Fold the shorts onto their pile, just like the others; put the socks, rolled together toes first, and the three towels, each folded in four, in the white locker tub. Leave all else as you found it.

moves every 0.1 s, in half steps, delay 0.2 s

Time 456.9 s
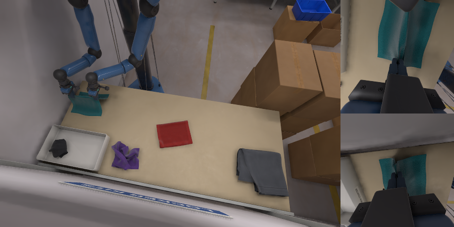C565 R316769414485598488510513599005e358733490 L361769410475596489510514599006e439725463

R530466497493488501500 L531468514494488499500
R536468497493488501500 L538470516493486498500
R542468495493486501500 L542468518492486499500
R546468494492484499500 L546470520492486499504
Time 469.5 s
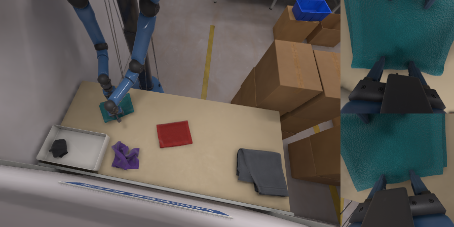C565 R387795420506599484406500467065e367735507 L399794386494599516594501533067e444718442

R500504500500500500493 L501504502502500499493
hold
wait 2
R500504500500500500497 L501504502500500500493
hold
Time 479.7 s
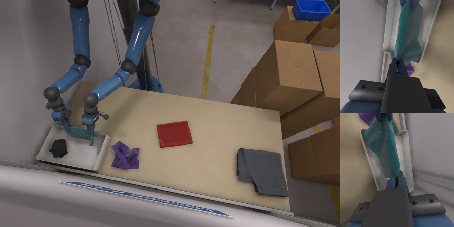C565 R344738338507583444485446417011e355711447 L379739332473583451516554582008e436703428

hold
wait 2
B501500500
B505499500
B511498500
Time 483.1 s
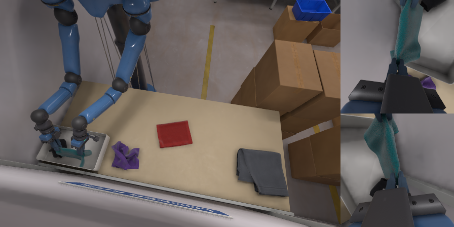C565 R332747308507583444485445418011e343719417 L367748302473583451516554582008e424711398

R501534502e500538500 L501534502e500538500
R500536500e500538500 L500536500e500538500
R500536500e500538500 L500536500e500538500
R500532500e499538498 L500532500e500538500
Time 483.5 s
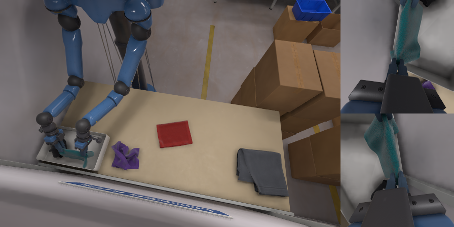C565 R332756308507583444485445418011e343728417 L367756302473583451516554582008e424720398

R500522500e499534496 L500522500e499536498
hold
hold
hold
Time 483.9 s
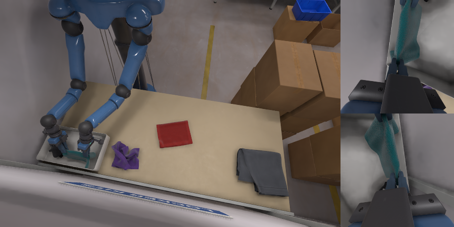C565 R332763308507583444485446417011e343736416 L367764301473583451516554582008e424728398

hold
hold
hold
hold
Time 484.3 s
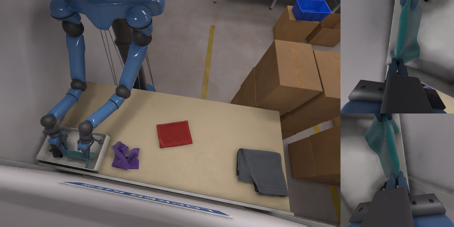C565 R332763308507583444485446418011e343736416 L367763302473583451516554582008e424728398

hold
hold
hold
hold
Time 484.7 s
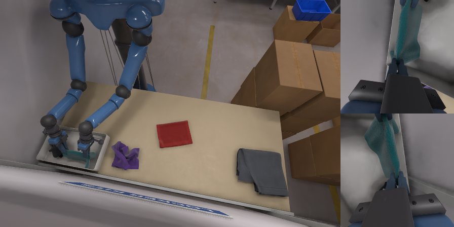C565 R332763308507583444485446417011e343736416 L367764301473583451516554582008e424728398

hold
hold
hold
hold
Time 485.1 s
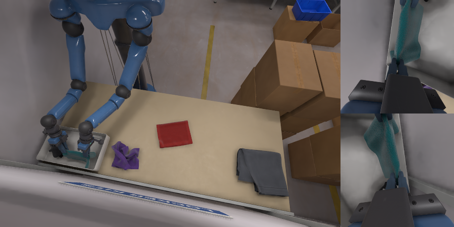C565 R332763308507583444485446417011e343736416 L367764301473583451516554582008e424728398

hold
hold
hold
hold
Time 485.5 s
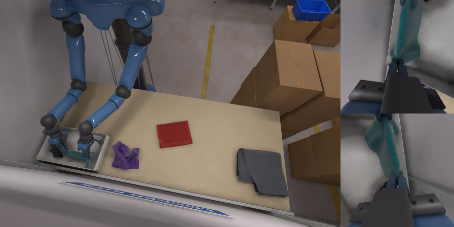C565 R332763308507583444485446417011e343736416 L367764301473583451516554582008e424728398

hold
hold
R499506498493500501500 L499504498494498502500
R498510497487500503500 L498508497487498503500
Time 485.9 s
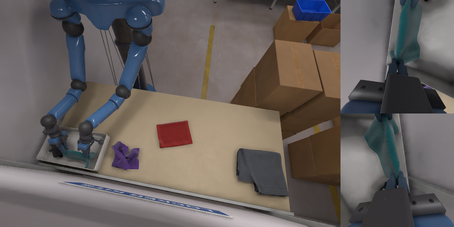C565 R332763308507583444485446417011e343736416 L367764301473583451516554582008e424728398

R496512498487500503500 L498510497484500502500
R494510499486500501500 L498510497485500504500
R496512501486502501500 L499512498487500503500
R498512501488502501500 L500510500488500501500
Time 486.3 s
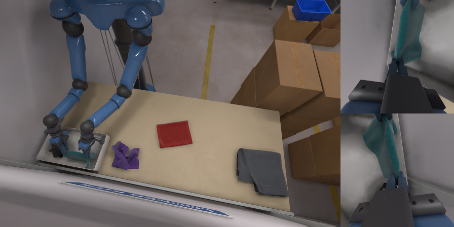C565 R332765307506579438486440422011e343739419 L367765301472578444515561578008e425731400

R500510503491500502500 L501508504491500502500
R501508507494500502500 L503508508491500502500
R504508518494500502500 L505510516493500501500
R504508525494500502500 L506508523494500502500
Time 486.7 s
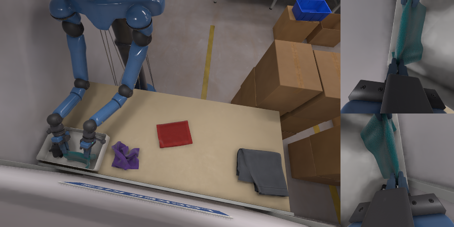C565 R331768307505573432486433427010e344742424 L366768301471573438514567573008e426735404

R505508532496500501497 L506508531
R506508533497500500500 L506508533497500500500
R506510533497500500497 L506508533497500500500
R505510532500500500500 L505510532
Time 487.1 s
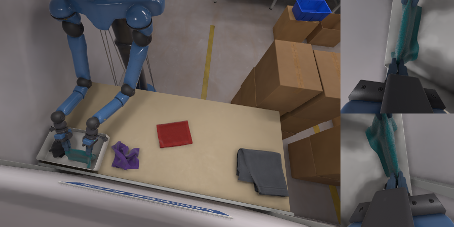C565 R332770312504570429487430430009e345747430 L368770306470570436513570570008e429740409

R506510533 L507512532500500500500
R507510535503500500500 L509512534503500500500
R507512532504500499500 L506512533504500499500
R505512526506500498500 L504512528506500498500
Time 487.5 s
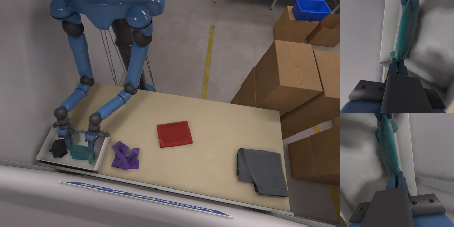C565 R333772320504570429487430430010e347751437 L369772313470570435513570570008e432745416

R501514514509500498500 L504512515509500498500
R499518506512500499500 L501518504510500500500
R500520497513500497500 L499520496513500497500
R499522493516500498500 L499522493518500496500
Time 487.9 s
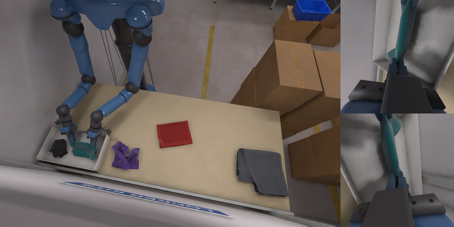C565 R335775325505573432486433427010e347752441 L370775319471573439514567573008e433747418

R498520491518500496500 L499520493518500496500
R499522493519500495500 L499522493518500496500
R498522494518500496500 L499522493518500496500
R497522492516500498500 L499522493516500498500
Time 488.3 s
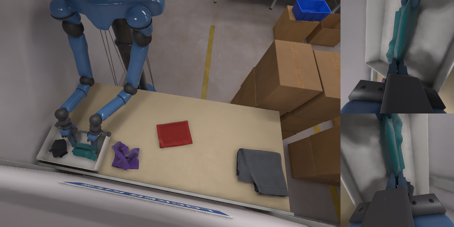C565 R334780324507580441485442420010e346750435 L370780318472581448515557580008e431744414

R497522492513500497500 L499522493513500497500
R498520494512500499500 L499520493512500499500
R499520496510502500500 L499520493510500497500
R501520494509502498500 L501520494509500498500
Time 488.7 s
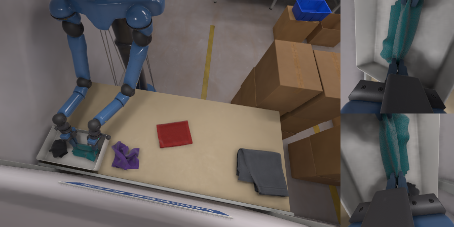C565 R334785322509587451484453413010e345746428 L369785316474587458517547587008e428739408

R499522496507500499500 L499520496509498498500
R498520494507500499500 L498520494507498499500
R498516497 L499514496504500499500
hold
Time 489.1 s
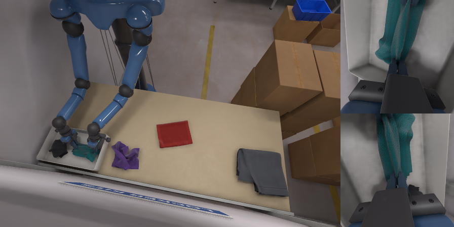C565 R334789321509590457483459410009e344743424 L369789315475590464517541590008e426734403

R499512498
hold
hold
hold
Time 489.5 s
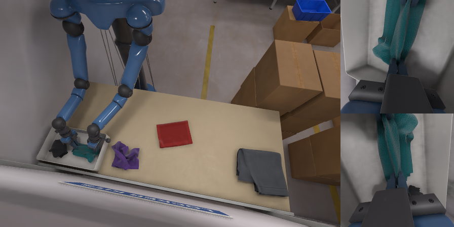C565 R334789321510590458483460410009e344742423 L369790314475590465517540590008e426733402

R499496498500500500500 L500490497499500498500
R498482497498500501500 L500476497497500500500
R498476494496500501500 L499470496496498501500
R499470493493500501500 L499468493494500499500
R499468493493500501500 L498468491493500501500
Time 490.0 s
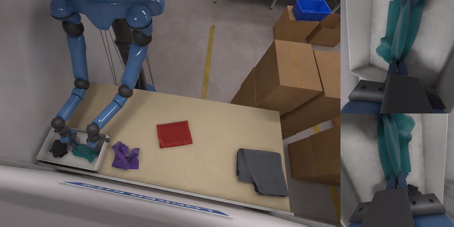C565 R334787320510590458483460410010e344742423 L369787314475590464517541590008e426734403

R498468491494500502500 L500468490493500501500
R497466490491500502500 L499468488493500501500
R497466487491500502500 L497466487491500502500
R496464485491500502500 L498464484491500502500
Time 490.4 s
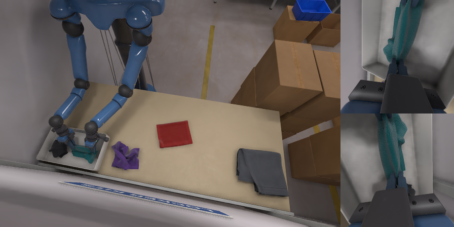C565 R333780318509588453483455412010e344742423 L369780312475588459517545588008e426734403

R496462482490500503500 L498462484490500503500
R497460480488500501500 L497460480487500503500
R496462478488500501500 L497462477487500503500
R494468477487500503500 L495468474487500503500
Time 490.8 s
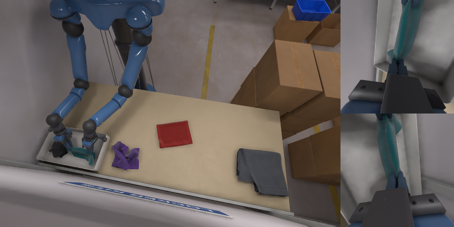C565 R333772315508584447484448416010e344741423 L368772308473584453516552584008e426734403

R495476471485500504500 L495476471487500503500
R493484462482500504500 L494484464484500502500
R492492458482500504500 L492492458482500504500
R494502469487500503500 L494502469487500503500
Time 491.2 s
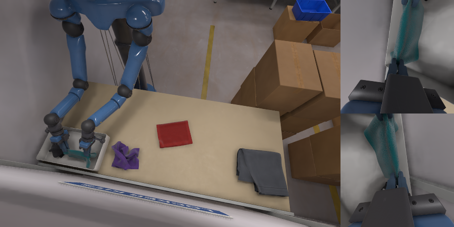C565 R331766309506578438485439422010e343740421 L367766302472578445515560578008e425732401

R497512487493500501500 L497512487493500501500
R501518507 L501518507
R504518525502502499500 L504518525500500500500
R507512538507502499500 L508512539507500499500
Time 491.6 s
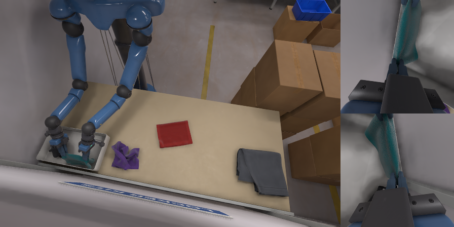C565 R330767303505574432486434427010e343739420 L366767296471574439514566574008e425731400

R509506547512500499500 L510506545512500499500
R509506547515500496500 L510506545513500497500
R507510545518500496500 L509508544515500496500
R506512541518500496500 L508510539518500496500
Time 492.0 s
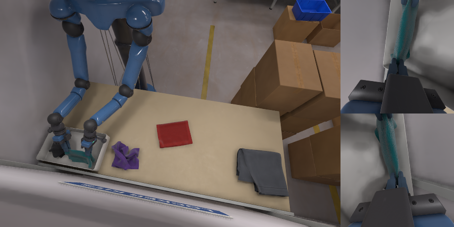C565 R332770312506577437485438423010e344743424 L367770305471578444515561577008e427735404

R507514538518500496500 L507516538520500497500
R507516535520500497500 L507518535520500497500
R507520532520500497500 L507520532520500497500
R505520529520500497500 L506520531519500495500
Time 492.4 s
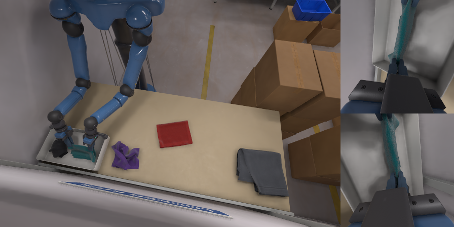C565 R334773321508585448483450415009e344744427 L369773314473585455516550585008e427737406

R504520528520500497500 L505520526519500495500
R504520525520500497500 L504520525520500497500
R504520522520500497500 L506520523520500497500
R503520520519500495500 L504520522519500495500
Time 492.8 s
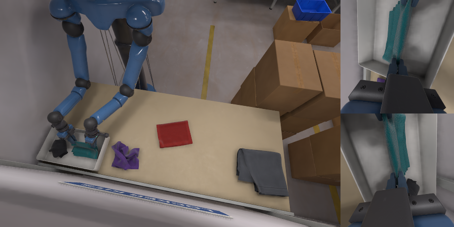C565 R335777327510592462482464409009e344744426 L370777320476592468517537591008e427737406

R503520520518500496500 L505520519519500495500
R502522519516500498500 L504520518518500496500
R502522516516500498500 L504522515516500498500
R503522513513500497500 L503522513513500497500
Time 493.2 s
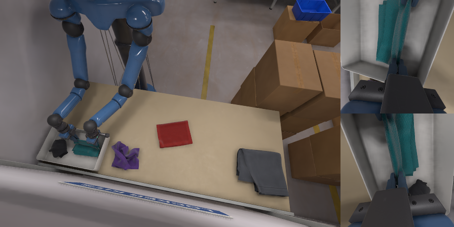C565 R336782332513596475482478404009e344742423 L371782325479596481518523596008e426734403

R503522510510500497500 L503524510512500499500
R501526507509500498500 L502526509509500498500
R499524506507500499500 L502524506506500498500
R501514504 L501514504504500499500
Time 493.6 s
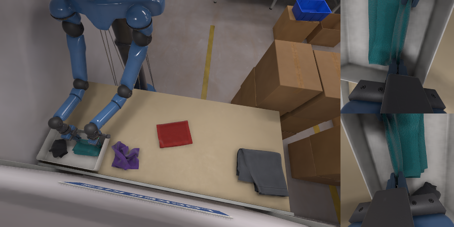C565 R336787334515598484481487403009e343741421 L372788327480598491519513597008e426732401

hold
hold
hold
R500504500503500500510 L501502502504500499509
R500504503504500499516 L500504503506500498517
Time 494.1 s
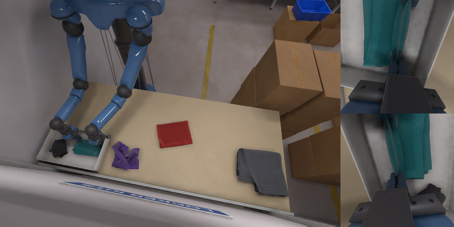C565 R336790335515598486481489402009e343740421 L372790328481598493519511598008e425731400

R499504506509500498500 L501504504509500498500
R501504507513500497509 L502502509512500499516
R502502509516500498500 L502502509515500496500
R503502510516500498500 L503502510518500496500
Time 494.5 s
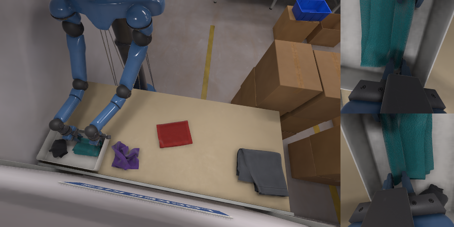C565 R336791336516598490481493402025e343739420 L372791329481598497519507598025e425729399

R501502512518500496500 L502500509518500496500
R503498510518500496500 L502498509518500496500
R501490507512500499500 L502488506
R500480503 L502478503503500500503
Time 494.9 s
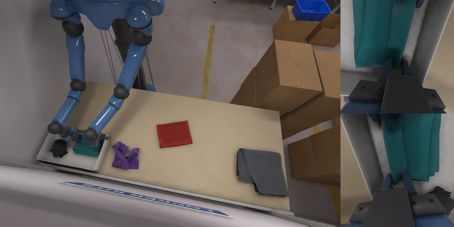C565 R337791337518598502481505402030e342734415 L372791331484598509519494598030e422723394

R500470500497500500503 L500470500497500500500
R500460497491500502506 L499460498493500501506
R499454496487500503500 L498454494487500503500
R501454494487500503500 L499454493484500502500
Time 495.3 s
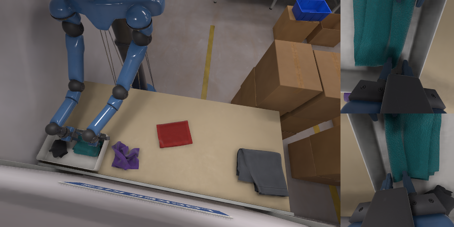C565 R337787338519598506481509402030e342733413 L372787331485598512519491598030e422721393

R499470496491500502500 L499470496
hold
L500500500500500500500
hold
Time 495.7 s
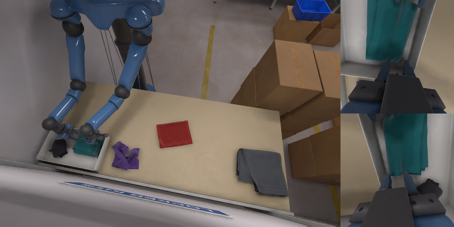C565 R337778337517599497481500402036e342735416 L372778330483599503519500598036e423726396

hold
hold
hold
hold
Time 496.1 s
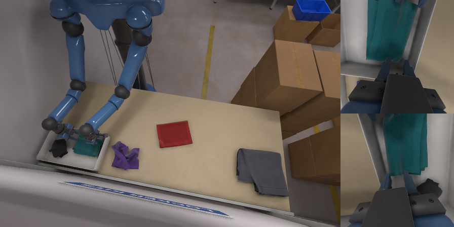C565 R337778337517598497481500402036e342735416 L372778330483599503519500598036e423726396

R500496500 L500496500
R500484500e500486500 L500484500e500486500
R500468500e501470502 L500468500e500470500
R501454502e500460500 L500456500e500460500
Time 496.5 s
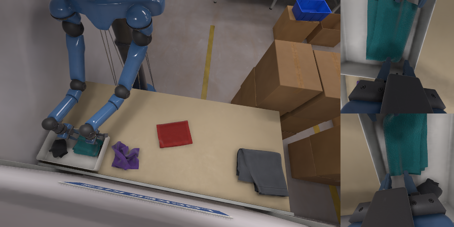C565 R337778337517598497481501402036e342735416 L372778330483599503519500598036e423726396

R501450502e500460500 L500450503e500460500
R500456500e500460500 L500454503e500462500
R500462500e501462502 L500462500e501462502
R500462500e501462502 L500464500e500462500
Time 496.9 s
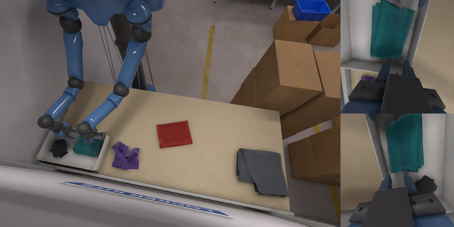C565 R337769337517598497481500402036e342728415 L372769330483599503519500598036e423718396

R500462500e501462502 L500460500e500462500
R501462502e501462502 L500462500e500462500
R501462502e501462502 L500464500e501462502
R501466502e500464503 L500466500e501462502
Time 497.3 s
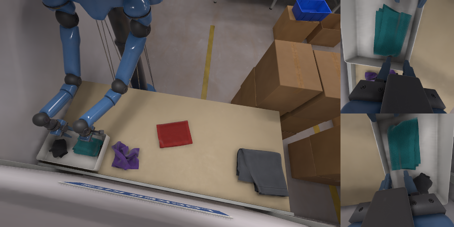C565 R337760337517598497481500402036e342719415 L372760330483599504519500598036e423710396

R500478500e501468504 L500478500e501468502
Re500484503 Le501484502
hold
hold
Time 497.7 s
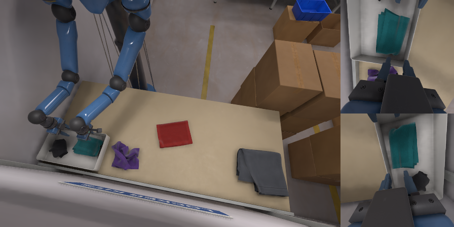C565 R337753337517598497481500402036e342711415 L372753330483599503519500598036e423702396

hold
hold
B500502500
B500511500
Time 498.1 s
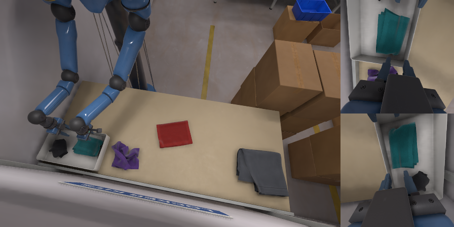C565 R337753337517598497481500402036e342711416 L372753330483599503519500598036e423701396

B499525500
L507498499 B499538500
B500548500
B500554500
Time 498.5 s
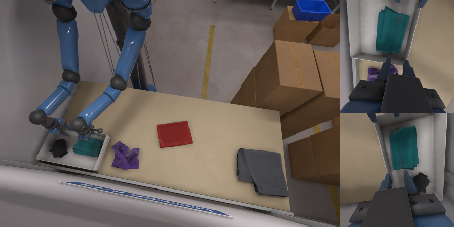C565 R340753336518598497481500402036e347711415 L375753330484599503519500598036e428701395

B500556500
B500552500
B500545499
B500534499
